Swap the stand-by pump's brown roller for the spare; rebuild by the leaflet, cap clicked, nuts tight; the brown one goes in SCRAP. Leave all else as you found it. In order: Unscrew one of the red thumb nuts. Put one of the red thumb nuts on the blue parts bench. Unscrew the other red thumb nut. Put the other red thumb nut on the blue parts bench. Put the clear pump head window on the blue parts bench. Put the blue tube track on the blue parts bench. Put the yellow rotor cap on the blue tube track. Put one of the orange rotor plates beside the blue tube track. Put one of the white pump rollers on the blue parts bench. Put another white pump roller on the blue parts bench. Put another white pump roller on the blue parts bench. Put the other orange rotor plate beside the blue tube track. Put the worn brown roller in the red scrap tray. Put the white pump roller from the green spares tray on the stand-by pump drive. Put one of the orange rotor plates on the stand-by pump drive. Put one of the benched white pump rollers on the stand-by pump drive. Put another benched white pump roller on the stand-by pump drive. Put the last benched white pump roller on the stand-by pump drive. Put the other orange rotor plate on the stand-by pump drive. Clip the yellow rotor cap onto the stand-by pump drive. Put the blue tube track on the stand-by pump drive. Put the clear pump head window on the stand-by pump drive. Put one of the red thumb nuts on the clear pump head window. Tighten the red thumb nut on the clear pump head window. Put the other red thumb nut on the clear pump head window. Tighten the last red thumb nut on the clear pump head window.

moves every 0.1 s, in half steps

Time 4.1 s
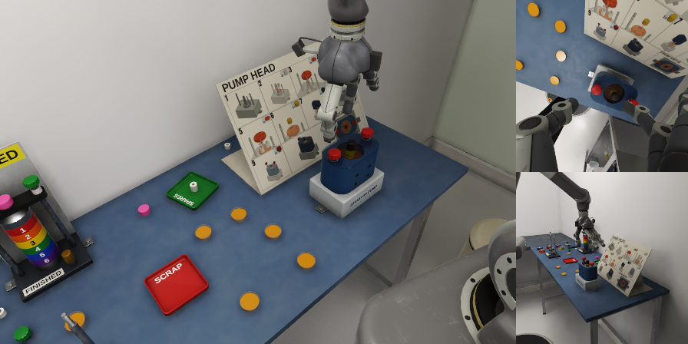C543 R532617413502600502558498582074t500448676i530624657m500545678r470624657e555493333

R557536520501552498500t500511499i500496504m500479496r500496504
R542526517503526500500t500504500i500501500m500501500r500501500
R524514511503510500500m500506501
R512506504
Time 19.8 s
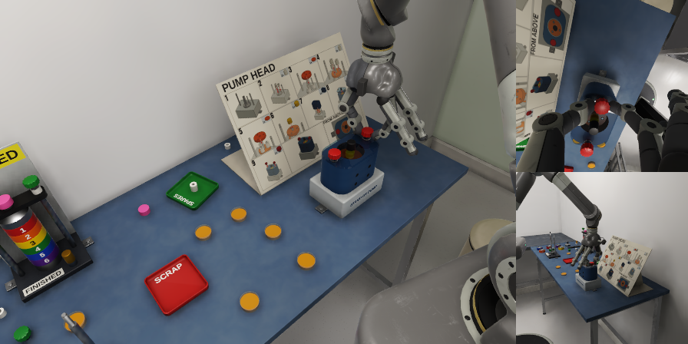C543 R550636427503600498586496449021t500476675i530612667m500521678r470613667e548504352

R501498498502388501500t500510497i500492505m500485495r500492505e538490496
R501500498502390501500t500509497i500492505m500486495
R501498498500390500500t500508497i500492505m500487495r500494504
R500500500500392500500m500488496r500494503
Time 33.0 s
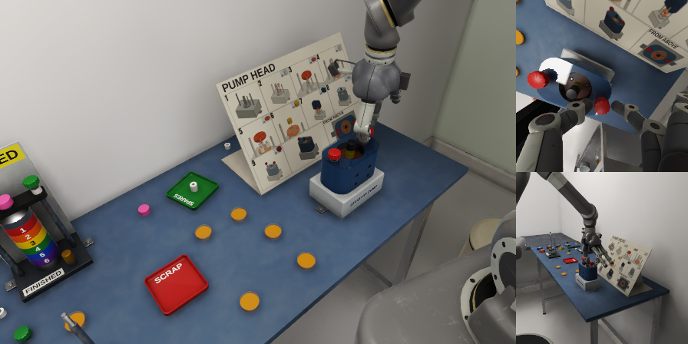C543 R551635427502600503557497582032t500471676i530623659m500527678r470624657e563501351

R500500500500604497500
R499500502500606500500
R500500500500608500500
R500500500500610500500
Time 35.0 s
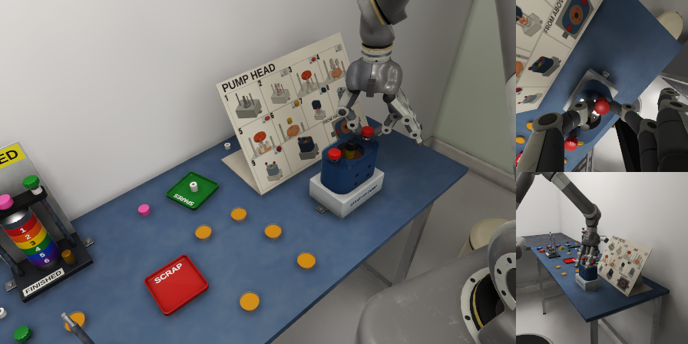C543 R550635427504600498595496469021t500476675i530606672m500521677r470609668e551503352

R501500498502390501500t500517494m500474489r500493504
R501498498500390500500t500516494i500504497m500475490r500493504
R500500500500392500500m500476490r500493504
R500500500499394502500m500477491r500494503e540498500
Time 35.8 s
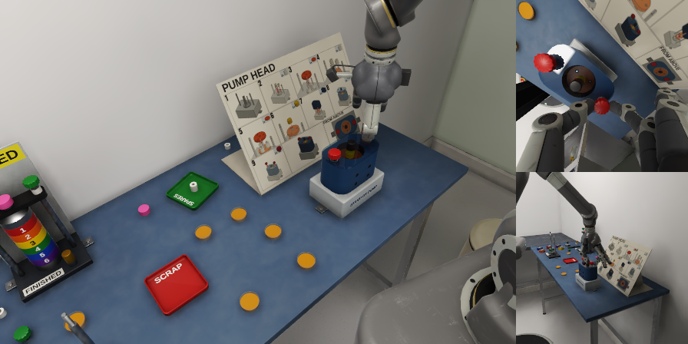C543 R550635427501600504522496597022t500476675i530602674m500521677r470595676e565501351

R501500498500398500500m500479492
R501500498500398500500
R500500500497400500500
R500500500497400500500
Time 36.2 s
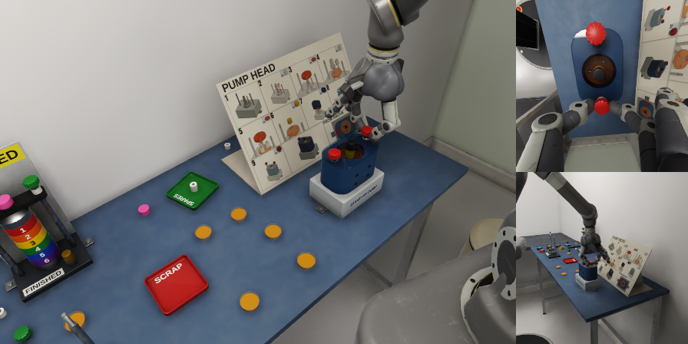C543 R550635427498600503447497585022t500476675i530602674m500521677r470595676e572502352

R500500500500400500500e540508507
R500500500500410500500t500513496m500480493
R502500501500432500500
R500500500500458500500
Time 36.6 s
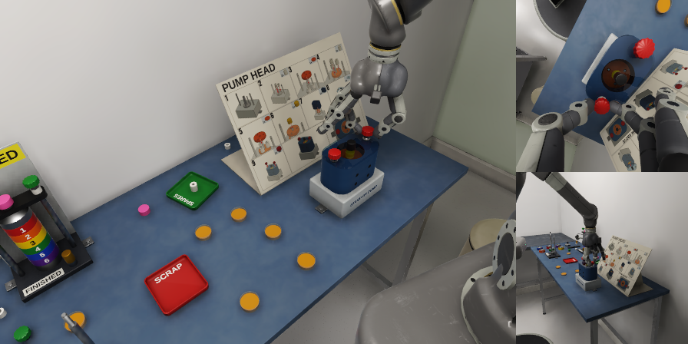C543 R550635427497600501405497530022t500476675i530602674m500521677r470595676e579504353

hold
R500500500500498500500t500512496m500482493
Rt500511496m500483493
Rt500510497m500484494
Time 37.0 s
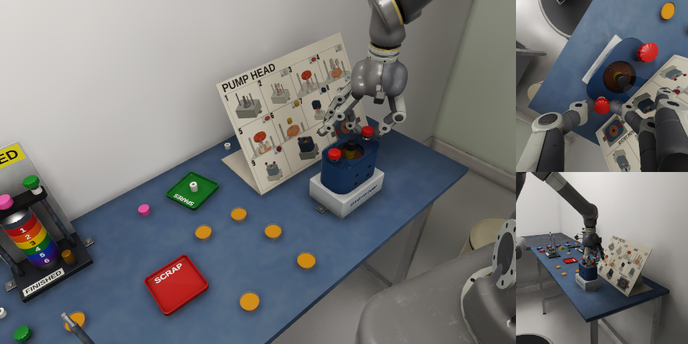C543 R550635427497600501404497527022t500476675i530602674m500521677r470595676e579504353

R500492500
R500476500
R512472501500502500500
R532484504500508500500
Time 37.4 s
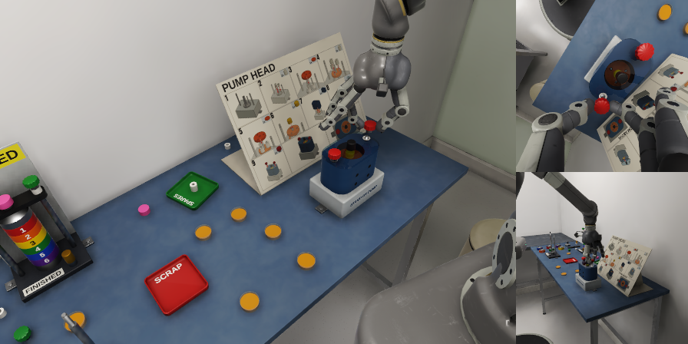C543 R552631427497600501404497528022t500476676i530602674m500521677r470595676e579503351

R556504509499526502500
R579524514499554502500t500510497m500485495
R594538515500572500500
R595540513500580500500
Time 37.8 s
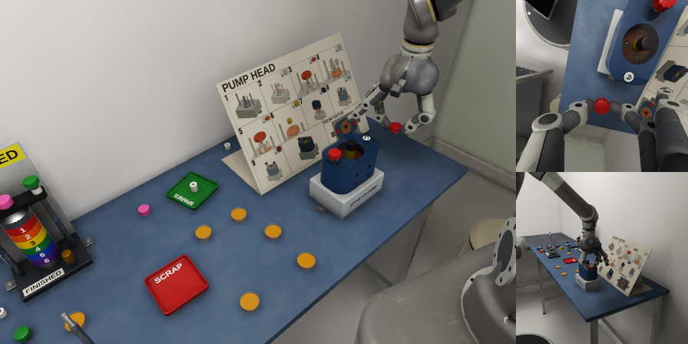C543 R567635430497600502420496560022t500476676i530602674m500521678r470595676e583504353

R594540515501582498500t500509497m500486495
R595540516501582498500
R594544515500584500500
R591548515500584500500
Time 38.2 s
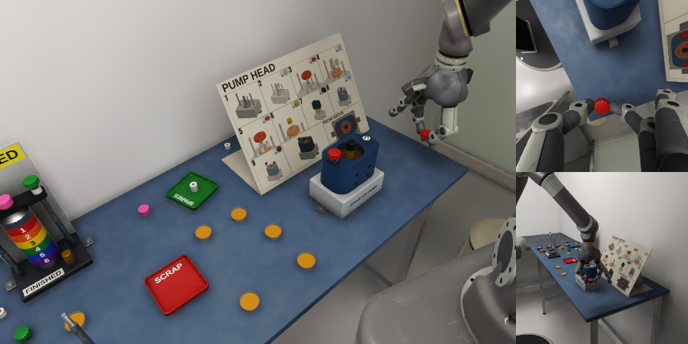C543 R591646434498600503480497598022t500476676i530602674m500521678r470595676e586509358

R585556513501582498500
R576566512501582498500
R560572510501572498500
R542576507501554498500
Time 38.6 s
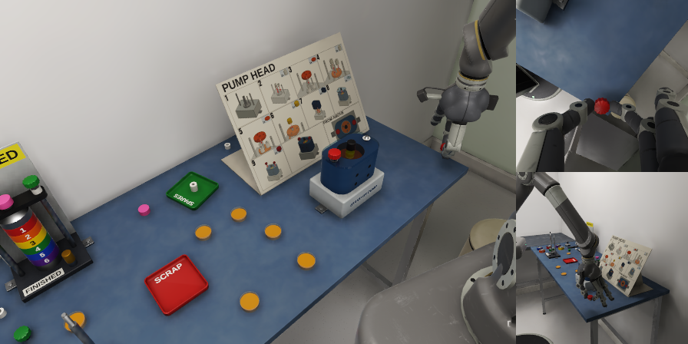C543 R607661437501600503537497593022t500476676i530602674m500521678r470595676e589519368

R522570504501532498500e510544533
R507556500501512498500
R500536500501502498500
R497520500
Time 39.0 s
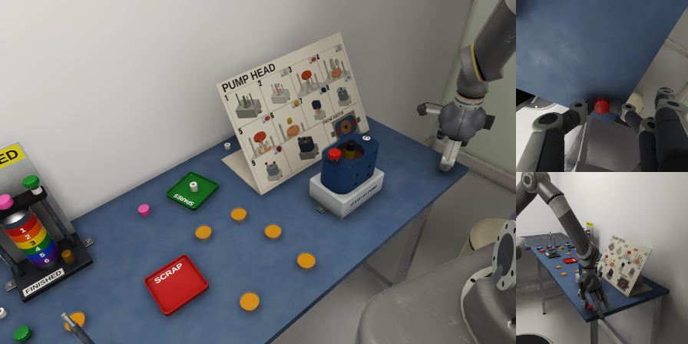C543 R608672437502600503547497588022t500476676i530602674m500521678r470595676e590527373

R497510500
hold
hold
hold
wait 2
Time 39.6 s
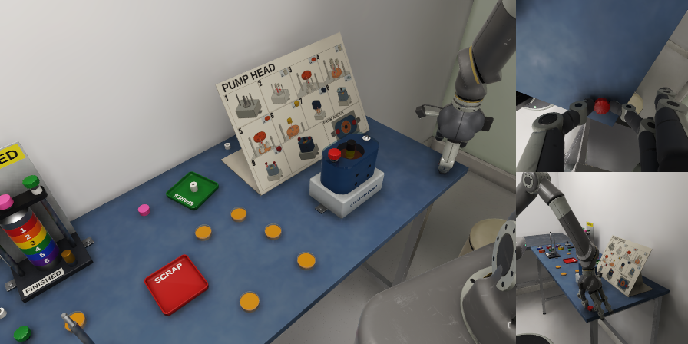C543 R608673437502600503546496589022t500476676i530602674m500521678r470595676e590528374

Rt500505499i500503498m500493498
R500502500t500501500i500501500m500499500
Rt500498500m500501500
Rt500497500m500502500
Rt500496500m500503500
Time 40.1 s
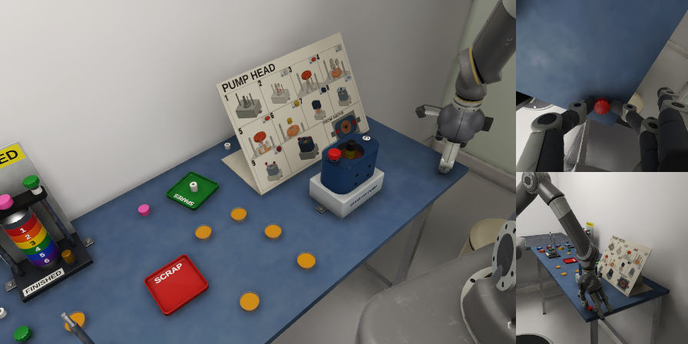C543 R608673437502600503546496589027t500474676i530602674m500524678r470595676e590528374

R500498500t500497500r500502499
R501482498t500497500i500504498r500505498
R500462500500502500500i500508495m500501500r500511495
R496434499500508500500i500511493m500501500r500518490
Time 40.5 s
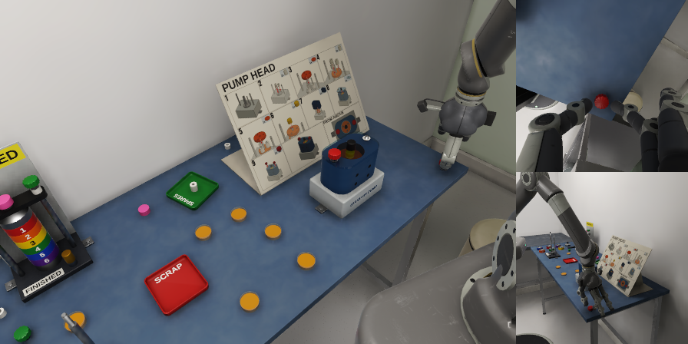C543 R608667437502600503548496588032t500471676i530607671m500526678r470603672e590525372

R487416498500518500500i500514489r500518489
R472410497500536500500i500510493r500515489
R455412497499556502500r500510492
R438422493497568500500i500505496r500507494
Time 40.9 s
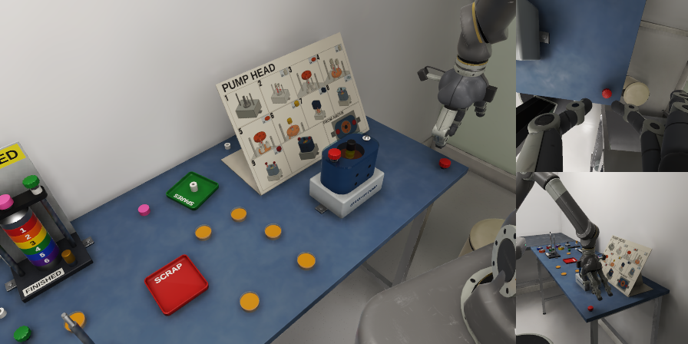C543 R603650436502600503569496572033t500471676i530617664m500526678r470620661e581514364

R424436491498572499500i500508493
R413448490500574500500r500502498
R407458488499574502500r500501499
R406464485497572500500
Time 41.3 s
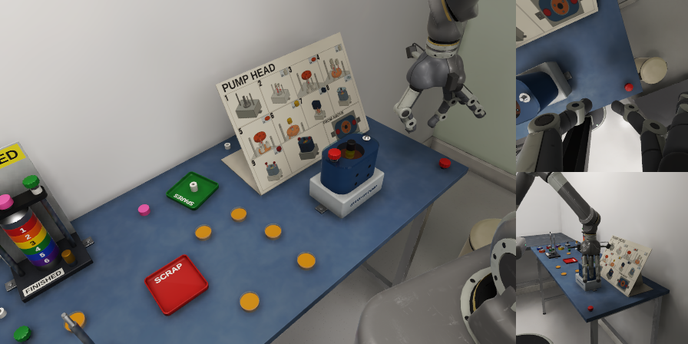C543 R584637433503600501597497524033t500471676i530624658m500527678r470624658e565506358

R408464483498572499500e444480471
R408464476500574500500
R410464470500574500500
R412464467500574500500
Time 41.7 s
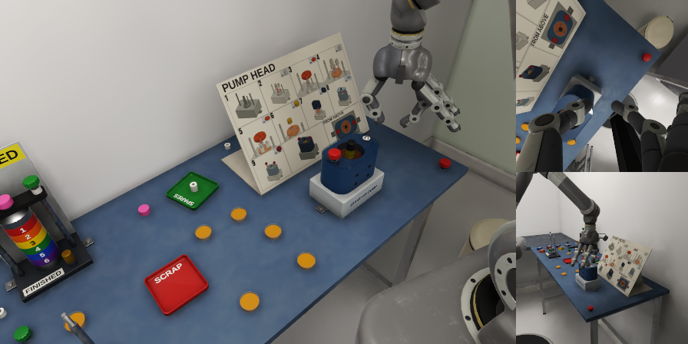C543 R561628427504600499592496461033t500471676i530625657m500527678r470624657e553501349

R412464464497574500500
R415464459499572502500
R416468455500572500500
R417478451499572502500
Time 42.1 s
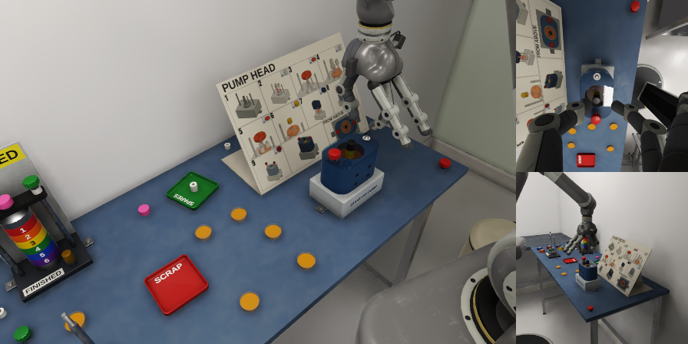C543 R545621419502600498562497422033t500471676i530625657m500527678r470624657e545497338

R419492452497568500500
R433518463498554499500
R450544473500536500500
R472558484499520502500
